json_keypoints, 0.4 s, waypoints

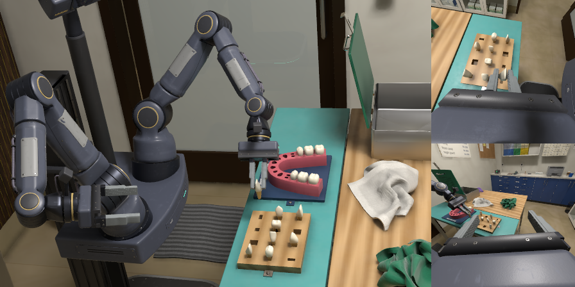R 249 -425 331, 91 38 -17, 40 -92 7, 110. L 448 -58 128, 6 -72 -69, -100 -8 0, 19. Base. Camera 817 -1501 1195, -27 81 -52, 96 24 -12
{"right": {"points": [139.4, -470.7, 351.4, 222.9, -365.7, 326.2, 274.2, -484.7, 335.7]}, "left": {"points": [441.4, 27.6, 211.5, 429.0, -60.0, 128.2, 467.7, -56.9, 128.2]}, "base": [0.0, 0.0, 0.000]}

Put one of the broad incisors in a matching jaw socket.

{"right": {"points": [139.5, -470.2, 351.5, 223.0, -365.3, 326.2, 274.3, -484.3, 335.8]}, "left": {"points": [431.2, 190.4, 209.3, 432.3, 102.0, 126.3, 467.0, 109.5, 126.3]}, "base": [-0.1, 0.0, -0.001]}
